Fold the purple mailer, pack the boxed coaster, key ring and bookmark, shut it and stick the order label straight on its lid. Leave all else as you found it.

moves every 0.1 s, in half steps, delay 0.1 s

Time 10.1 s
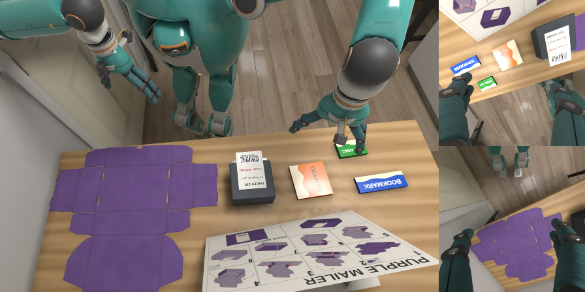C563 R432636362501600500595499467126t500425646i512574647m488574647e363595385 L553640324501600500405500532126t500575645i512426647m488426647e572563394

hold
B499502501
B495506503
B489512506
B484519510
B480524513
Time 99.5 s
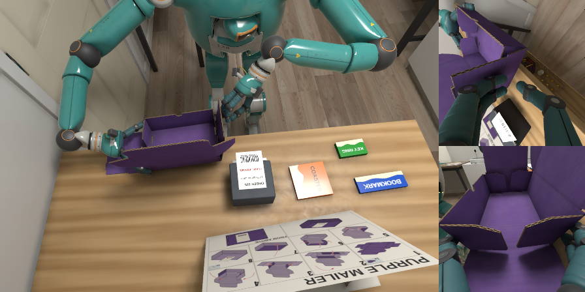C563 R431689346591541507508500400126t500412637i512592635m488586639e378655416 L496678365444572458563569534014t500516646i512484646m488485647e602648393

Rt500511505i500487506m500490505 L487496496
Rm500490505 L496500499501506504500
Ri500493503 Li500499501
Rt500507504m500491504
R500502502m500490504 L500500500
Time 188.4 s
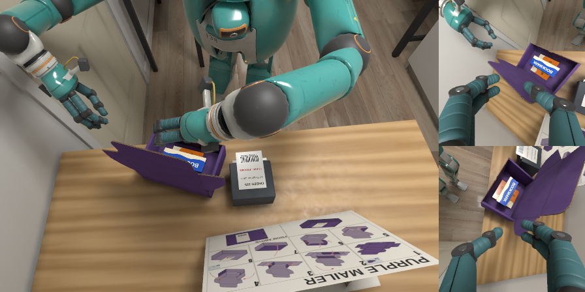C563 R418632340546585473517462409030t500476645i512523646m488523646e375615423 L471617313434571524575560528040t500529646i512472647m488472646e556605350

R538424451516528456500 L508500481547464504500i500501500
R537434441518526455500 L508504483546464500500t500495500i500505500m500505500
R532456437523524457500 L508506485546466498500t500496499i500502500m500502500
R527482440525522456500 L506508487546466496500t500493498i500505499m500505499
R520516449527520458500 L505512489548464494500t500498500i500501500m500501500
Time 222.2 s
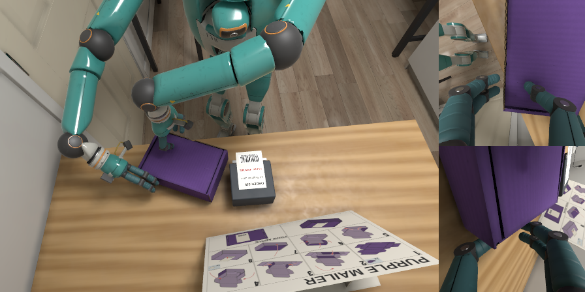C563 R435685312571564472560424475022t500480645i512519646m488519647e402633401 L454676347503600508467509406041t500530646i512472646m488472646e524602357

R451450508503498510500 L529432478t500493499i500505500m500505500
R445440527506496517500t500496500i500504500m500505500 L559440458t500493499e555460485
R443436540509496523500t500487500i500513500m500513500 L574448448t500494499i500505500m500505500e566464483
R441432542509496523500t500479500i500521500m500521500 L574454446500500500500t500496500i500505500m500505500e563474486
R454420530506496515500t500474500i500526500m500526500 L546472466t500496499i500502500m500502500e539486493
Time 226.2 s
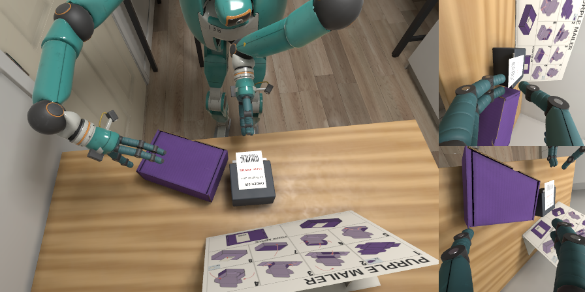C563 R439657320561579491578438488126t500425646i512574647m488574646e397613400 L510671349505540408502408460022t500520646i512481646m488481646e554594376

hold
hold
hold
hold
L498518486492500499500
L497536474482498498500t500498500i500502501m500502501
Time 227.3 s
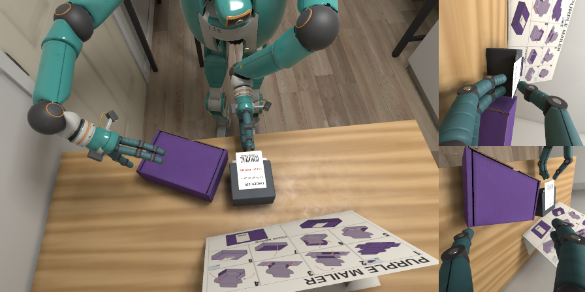C563 R439657320561579491578438488126t500425646i512574647m488574646e397613400 L510679340507522403501403478018t500518646i512483647m488483647e547607375

L502502471
L502500482
hold
hold
Lt500496500i500504500m500504500
Lt500497499i500502499m500502499
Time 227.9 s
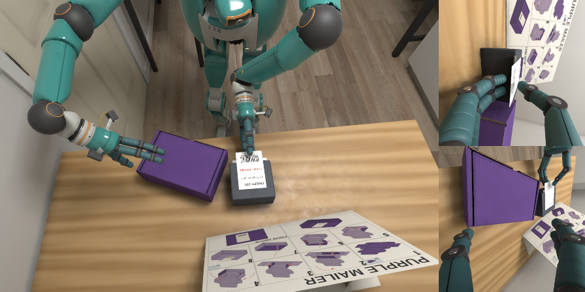C563 R439657320561579491578438488126t500425646i512574647m488574646e397613400 L510679335507522403501402478018t500518646i512483647m488483647e548607375

Lt500496498i500503499m500502499
Lt500499500i500501500m500501500
Lt500497500i500502500m500502500
Lt500498500
Lt500500501i500501501m500502501
Lt500499500i500501500m500501500
Lt500499501i500502501m500502501
Lt500498499i500502499m500502499
Lt500497499i500502499m500502499
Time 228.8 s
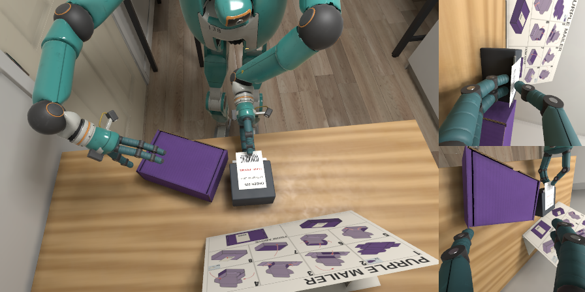C563 R439657320561579491578438488126t500425646i512574647m488574646e397613400 L510679335507522403501402478007t500512645i512488647m488488647e549607375

Lt500499500i500501500m500501500
Lt500498500i500502500m500502500
Lt500497501i500503501m500503501
Lt500496500i500504500m500504500
Lt500496500i500504500m500504500
Lt500499500i500505500m500505500
Lt500498499i500502499m500502499
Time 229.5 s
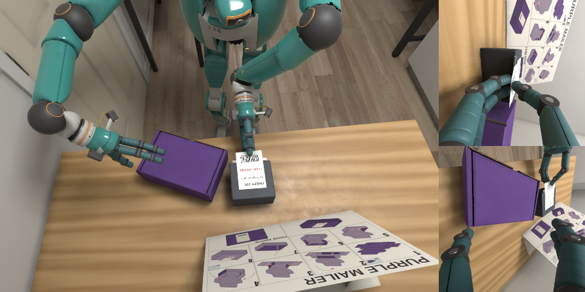C563 R439657320561579491578438488126t500425646i512574647m488574646e397613400 L510679335507522403501402478000t500508646i512492647m488492647e549607375

Lt500497499
Lt500495498i500502499m500502499
hold
R502498500501500504500 L500498500m500503499
R505492495507506521500 L500484500
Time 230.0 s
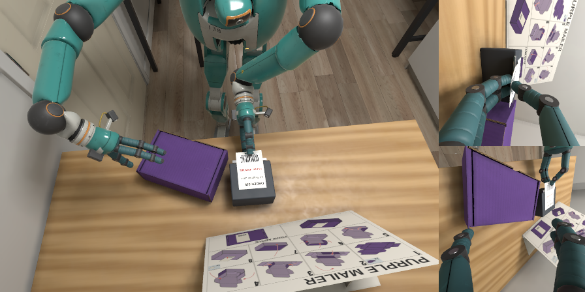C563 R439657320561579491578438488126t500425646i512574647m488574646e397613400 L510679335507522403501402478000t500507645i512493647m488492647e549607375

R509488493511512539500 L500464500502500500500
R500494498512516549500 L500444502e508448503
R485506506513516551500 L499432508e511440507
R483500508512518549500 L497424510e515438508
R491490507510516545500 L493424507500502500500e513438510
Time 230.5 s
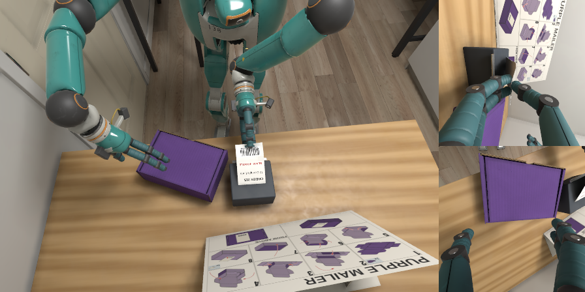C563 R437657320526597494592474472126t500425646i512574647m488574646e403605397 L510666336507523403501403477000t500507645i512493647m488493647e551597376

R497494504506510529500 L458442501498512502500
L417456497494522503500
L395474501494528503500
L392484508498534500500
R500498500500500500500 L394492510504536498500e463484511
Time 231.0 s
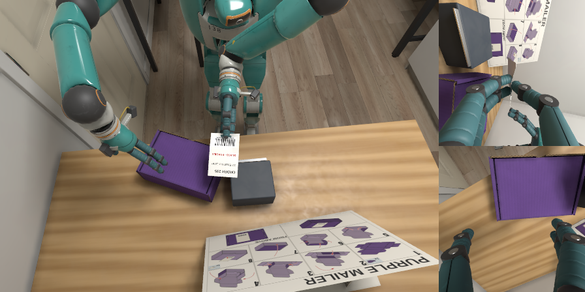C563 R436656321508600497593491466126t500425646i512574647m488574646e409600395 L491654337489520403499402480000t500507645i512493647m488493647e547587378

R502498502 L399500511508532497500e463486511
L403524513510526497500e458510505
L415548511510520497500e454532502
R500500498 L448536507506510497500e470526502
Lt500497499i500504498
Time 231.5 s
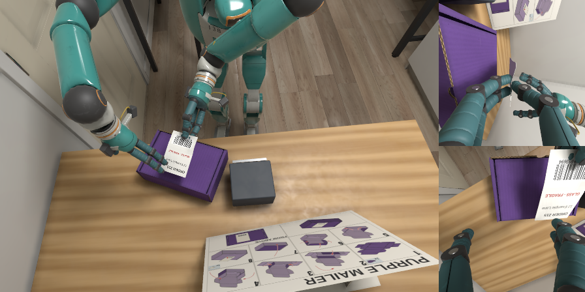C563 R436656321508600497593491465126t500425646i512574647m488574646e408600395 L466660339467528410491404474000t500507645i512493647m488493647e536588380

L500500502
hold
hold
hold
L502500500
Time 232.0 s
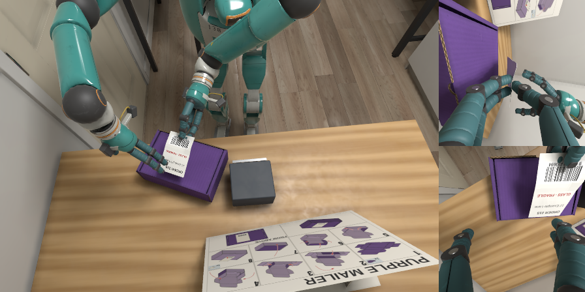C563 R436655321508600497593491466126t500425646i512574647m488574646e409600395 L465660340467528410491404474000t500507645i512493646m488493647e534589380

R498498500
hold
hold
hold
L499516504
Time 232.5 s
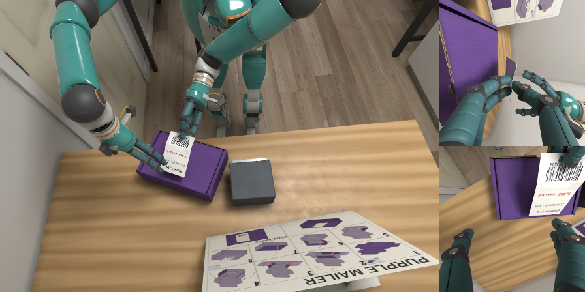C563 R436655321508600497593491466126t500425646i512574647m488574646e409600395 L465660340467528410491404474000t500507645i512493646m488493647e535589380

L499534508
R500502500 L499540510
L499536508500498500500
L499532506
L500528502
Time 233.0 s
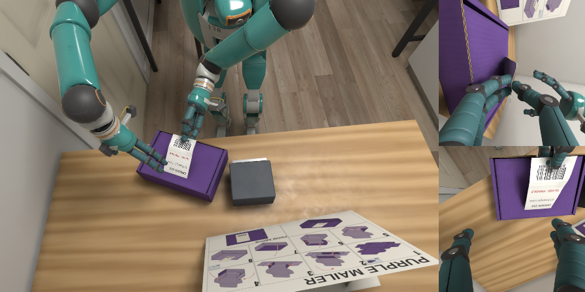C563 R436655321508600497593491466126t500425646i512574647m488574646e409600395 L465668342468528410491404474000t500507645i512493646m488493647e532596380

L500514500
hold
L500500500
hold
R502504502 L500500500502500500500
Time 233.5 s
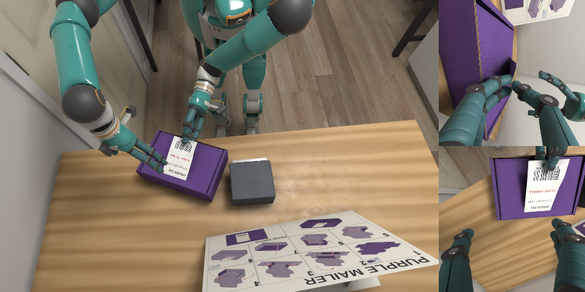C563 R436655321508600497593491466126t500425646i512574647m488574646e409600395 L465671342468528409491404474000t500507645i512493646m488493647e531599380

R509528511 L500502498511500494500
R515554522 L500506498523500491500
R515564522 L500508498527500490500
R512560519 L500508498529500488500e510466503
R507556511 L500506498529500488500
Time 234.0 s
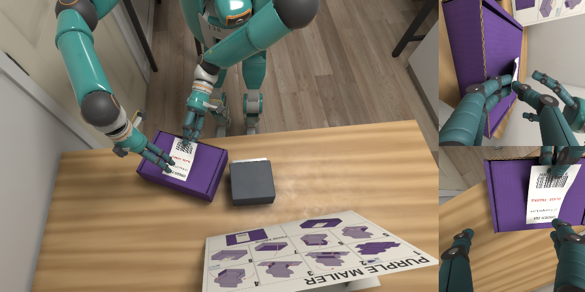C563 R439666325508600497593491466126t500425646i512574647m488574646e405604396 L465673341470544415485410458000t500507645i512493646m488493647e534595379

R503550506 L498506498529500488500
R502540504e500514498 L498508498529500490500
R502528500 L498506498527500490500
R500522500 L500504500517500494500
R500520500
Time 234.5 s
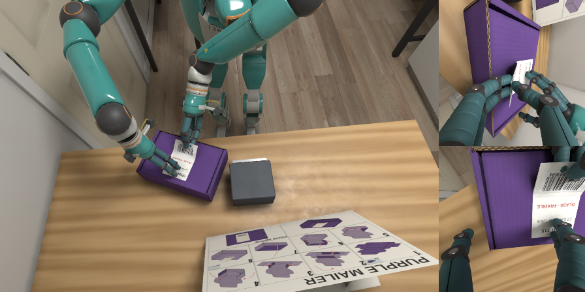C563 R439677326508600497593491466126t500425646i512574647m488575646e404609396 L465675341476567429477426437000t500507645i512493646m488493647e536588380

R498520502
Rm500498501
hold
Ri500497501 Li500502499
Rm500496502
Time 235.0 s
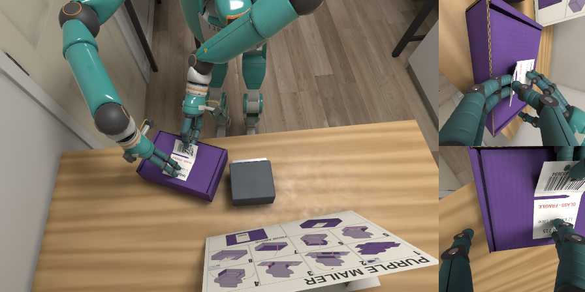C563 R439678326511599495593488466126t500425646i512576646m488576645e403610397 L465675341476568430477427436000t500507646i512493646m488493647e536587380

hold
R502514500i500497502m500495503
R502518500i500496502
R500522502
R500524502m500495502
Rm500494502
Ri500496502
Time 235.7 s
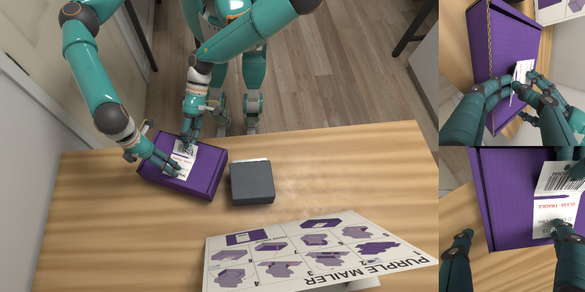C563 R439678326512599494593487466126t500425646i512575646m488576646e402611397 L465675341477568430477427436000t500507646i512493646m488493647e536587380

Ri500495502
Rm500493503
hold
Lm500502500
L498498498t500499500i500501500m500501500
L498498496t500501500i500499500m500499500
Ri500495502m500493503 L498496496t500502500i500498500m500497500
L497496494t500500499i500500499m500500499
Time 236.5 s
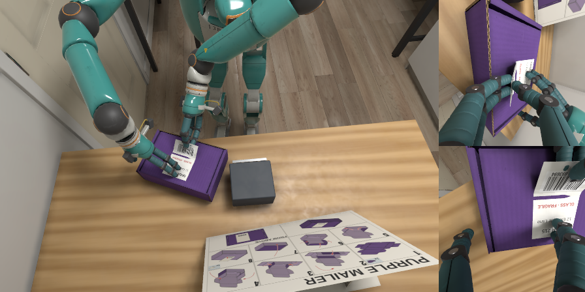C563 R439678326513599494593486466126t500425646i512575646m488575646e402611397 L465675341476568430477427436000t500508646i512492647m488492647e536587380

Rm500492503 L497496494t500501500i500499500m500499500
Lt500506500i500494500m500494500
L501498504t500507500i500492500m500492500
L503498510i500495500m500492500
L506496515i500498500m500495499
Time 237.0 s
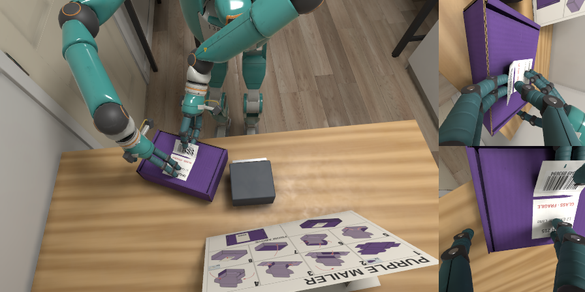C563 R440678326513599494593486466126t500425646i512574646m488575646e402611397 L465674341476568430477426436011t500514646i512486647m488486648e536587380

Ri500495502 L509496523i500499500m500497499
Rm500492503 L512492531
L513484539i500501499m500499498
Ri500494502m500491503 L523474535m500500498
Rm500490503 L536468515498500500500t500504500i500498500m500498500
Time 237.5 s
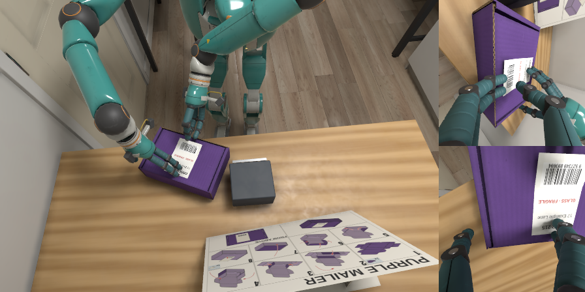C563 R440678326513599494593486467126t500425646i512575646m488576646e402611397 L467671348476568430477426437015t500515645i512484647m488483646e537584381

Ri500493502 L548466494m500499500
L557466476496502502500t500502500i500499500m500500501e561466502
Ri500492503m500489504 L568466463496502502500e573466505
L575466454496500502500t500501500i500499500m500500501
Rm500488505 L576464450496500502500t500501500
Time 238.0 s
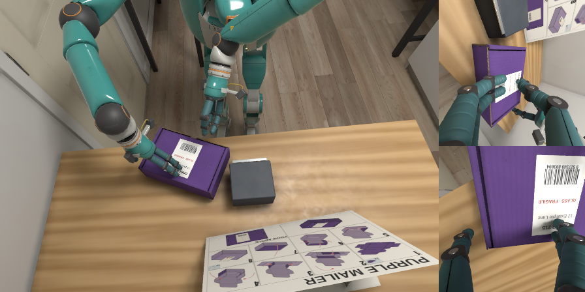C563 R440679326513599495593486467126t500425646i512575646m488576645e402611397 L483662344474565428478424439018t500518645i512483647m488482647e552575381

L576468452496502501500
Ri500492504m500488505 L578466450494502501500m500500499
Rm500487505 L572468452
Ri500491504 L543482470498500502500
L513496488
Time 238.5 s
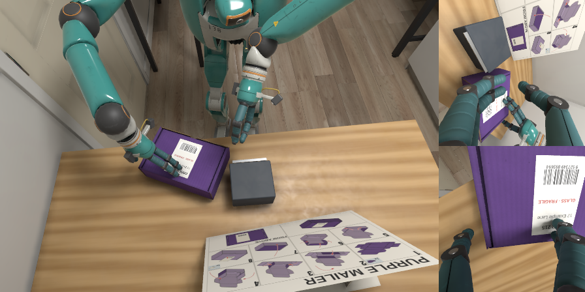C563 R440678326513599494593486467126t500425646i512575646m488575646e402611397 L503652332473562426478421442020t500519645i512482647m488482646e575570386

Rm500487504 L499502496
hold
Ri500491503
hold
L498502496
L497504494
hold
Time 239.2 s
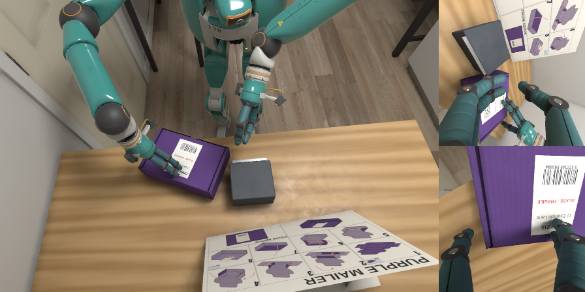C563 R440678326513599495593486467126t500425646i512574647m488574646e402611397 L504652331472561426479421443020t500519645i512482647m488482646e577570387

hold
Rm500487505
hold
R492514501
R492498501
R498488512
R509488535i500494502m500489503
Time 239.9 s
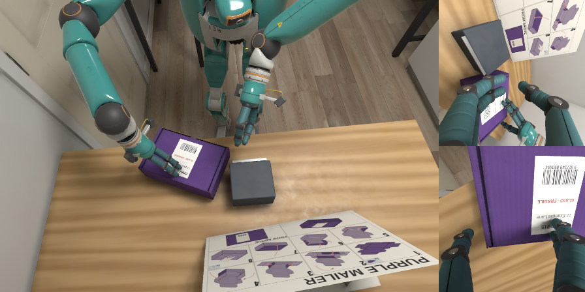C563 R440677326512599495593487466126t500425646i512572647m488572648e403611397 L504653331472561426479421442020t500519645i512482647m488482646e577570387

R519492552503502506500i500501500m500494501
R521494556i500506498m500499500e474480517
R516502542502502502500i500507498m500509497
R507516519i500505498m500511497
R501530504m500510497
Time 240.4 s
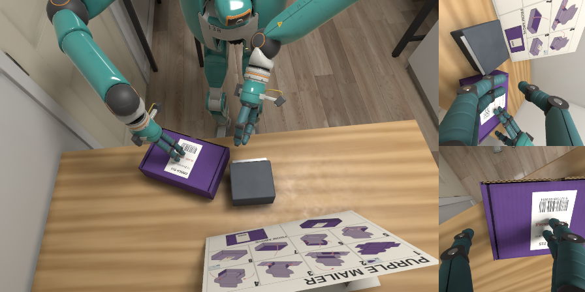C563 R444675338508600496593491465125t500425646i512571648m488564650e396606401 L503652331472561426479421443020t500519645i512482647m488482646e577570387

R500530500m500506498
R500530502m500503499
Rm500501499
hold
hold
